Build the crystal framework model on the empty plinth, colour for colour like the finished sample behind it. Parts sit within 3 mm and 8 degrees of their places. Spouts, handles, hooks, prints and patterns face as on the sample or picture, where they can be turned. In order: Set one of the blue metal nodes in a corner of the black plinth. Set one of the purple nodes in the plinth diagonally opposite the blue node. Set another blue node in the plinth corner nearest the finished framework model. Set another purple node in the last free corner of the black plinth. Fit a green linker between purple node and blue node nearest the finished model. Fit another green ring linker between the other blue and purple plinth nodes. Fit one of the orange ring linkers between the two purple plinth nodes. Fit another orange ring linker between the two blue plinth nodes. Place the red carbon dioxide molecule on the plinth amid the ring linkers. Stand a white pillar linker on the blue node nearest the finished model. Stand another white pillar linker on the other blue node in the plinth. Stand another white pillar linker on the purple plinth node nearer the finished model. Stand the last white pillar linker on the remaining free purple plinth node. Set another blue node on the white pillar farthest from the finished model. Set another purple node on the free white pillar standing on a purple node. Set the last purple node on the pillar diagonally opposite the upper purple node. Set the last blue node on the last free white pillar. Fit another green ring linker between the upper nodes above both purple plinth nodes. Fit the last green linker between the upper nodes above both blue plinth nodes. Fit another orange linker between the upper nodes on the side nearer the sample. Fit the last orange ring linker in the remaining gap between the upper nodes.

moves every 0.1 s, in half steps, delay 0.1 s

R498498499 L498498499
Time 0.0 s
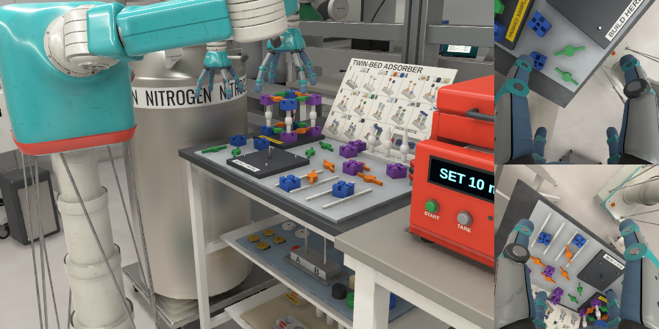C519 R521547526500600499456501590126t500427623i572500623m500572623r428500623e504502457 L476567619500600500544500410126t500573623i573500623m500427623r427500623e417519662

R498492499 L498492499
R498478499e502492501 L498478499e500478500
R498462499e502482501 L498462499e500460500
R496460498e502478501 L498458499e500456500
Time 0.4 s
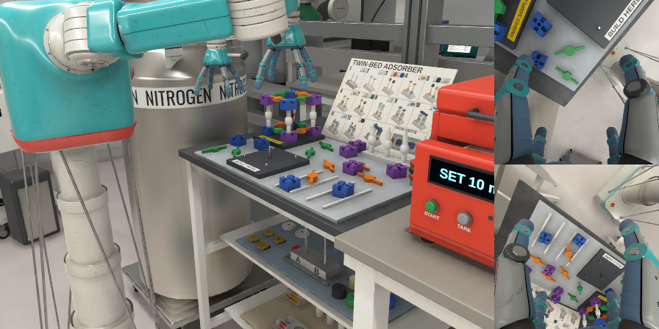C519 R521543526500600500456500590126t500427623i572500623m500572623r428500623e504500457 L476563619500600500544500410126t500573623i573500623m500427623r427500623e417515662

R496470498e502484501 L496470498e500466500
R498482499e501494498 L498482499
Re501502503
hold
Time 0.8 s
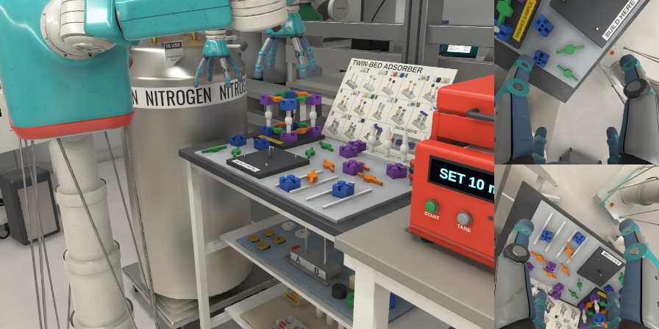C519 R521540526500600499456500590126t500427623i572500623m500572623r428500623e504498457 L476560619500600500544500410126t500573623i573500623m500427623r427500623e417510662

R498496499
hold
hold
L498498499 B491500500
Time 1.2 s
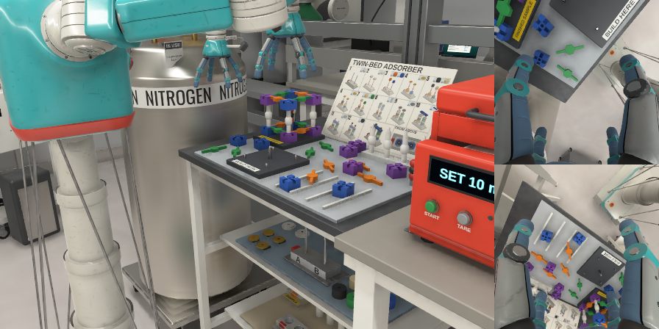C519 R521539526500600499456500590126t500427623i572500623m500572623r428500623e504499457 L476559619500600500544500410126t500573623i573500623m500427623r427500623e417510662

B476500500
B463500500
B457500500
B458500500
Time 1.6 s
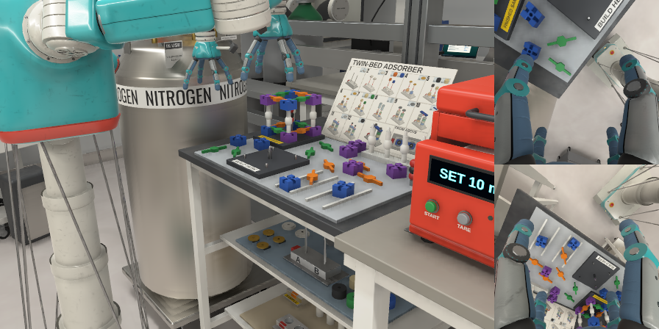C519 R510539521500600499456501590126t500427623i572500623m500572623r428500623e496498453 L465559614500600500544500410126t500573623i573500623m500427623r427500623e409510658

B468500500
B484500500
hold
hold
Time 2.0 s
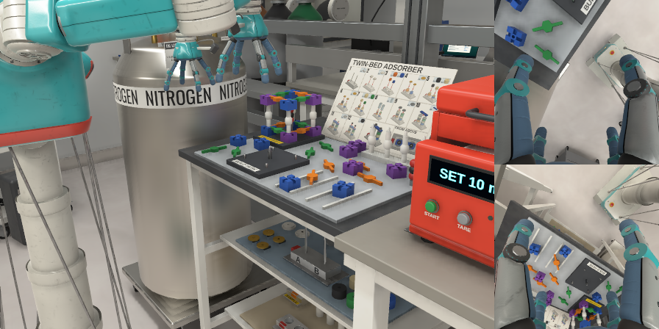C519 R500539516500600500456500590126t500427623i572500623m500572623r428500623e484499447 L455559609501600500544500410126t500573623i573500623m500427623r427500623e397510652

hold
hold
hold
hold
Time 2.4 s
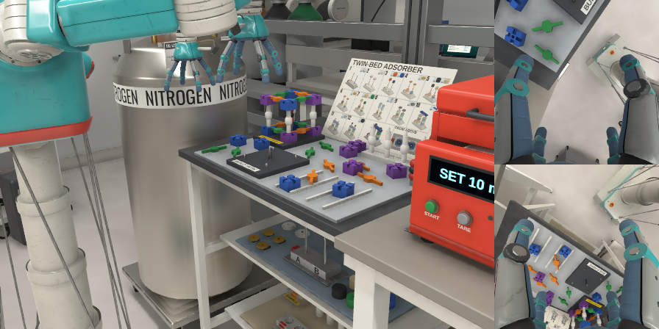C519 R500539516500600499456500590126t500427623i572500623m500572623r428500623e484499447 L455559609500600500544500410126t500573623i573500623m500427623r427500623e397510652

R487490505500512500500 L485498490t500497500i496500500m500504500r504500500
R470482508500524500500 L461498479t500488500i488500500m500512500r512500500
R462478511500530500500e498478504 L434498466t500488500i488500500m500512500r512500500
R464480510500532500500e496468503 L421500460t500490500i489500500m500511500r511500500
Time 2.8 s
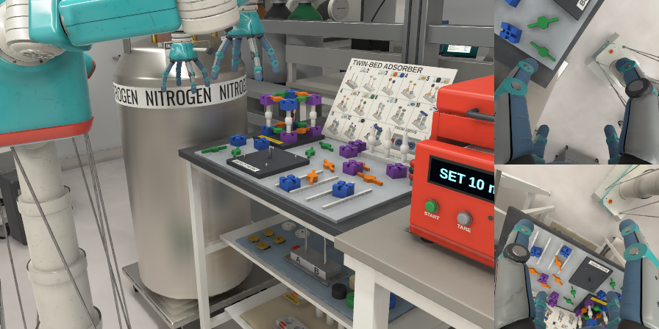C519 R497537518500600499466500594126t500427623i572500623m500572623r428500623e484498448 L450560606500600500544500410116t500565624i565500624m500435624r436500624e396510653

R475484506500528500500 L433504468t500494500i489500500m500511500r511500500
R483488503500520500500 L449506478t500495500i489500500m500511500r511500500
R485492508498512499500e494462504 L457508484t500495500i489500500m500511500r511500500
R482492509498510499500e480410506 L457508484t500494500i489500500m500511500r511500500
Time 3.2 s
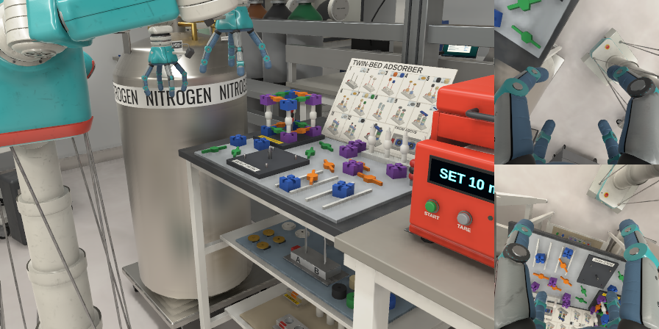C519 R492535520500600499485501599126t500427623i572500623m500572623r428500623e483490449 L436561600501600500544500410091t500555624i550500623m500450623r450500623e391512657

R484490506500514500500e465380503 L454510485t500493500i489500500m500511500r511500500
R486490502502518501500e455378512 L453516487t500492500i488500500m500512500r512500500
R487490500502520501500e449386522 L451522487t500491500i488500500m500512500r512500500
R488490501500520500500e449402529 L449524491t500491500i488500500m500512500r512500500
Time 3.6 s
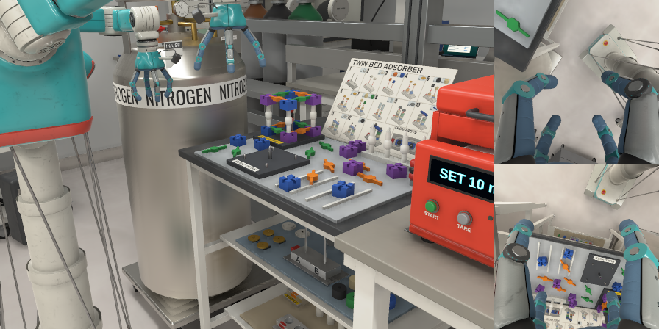C519 R489534521500600499495501600126t500427623i572500623m500572623r428500623e477470450 L428565597500600500544500410072t500547624i538500624m500462624r462500624e389513658

R485488504500522500500e443406539 L444534496t500489500i487500500m500513500r513500500
R480488504500528500500e431404556 L433554501t500488500i487500500m500513500r513500500
R478484505498534499500e423408563 L427568509t500487499i487500499m500513499r513500499
R476484504498536499500e424424566 L429578519t500487499i493500499m500507499r507500499
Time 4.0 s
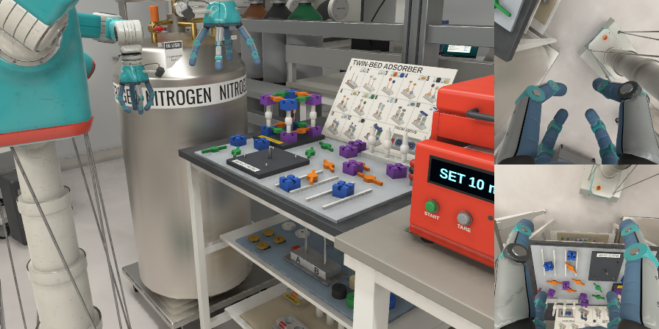C519 R486532522499600499515501599126t500427623i572500623m500572623r428500623e464449459 L415575597500600500544500410044t500533624i524500624m500476624r476500624e383519661

R480484506500534500500e433444557 L437584525t500487500i495500500m500505500r505500500
R488488503500526500500e455468538 L446586530t500493500i496500499m500504499r504500499
R495494502 L458568527t500489495i479500490m500521490r521500490
L478534514t500496500i499500500m500501500r501500500
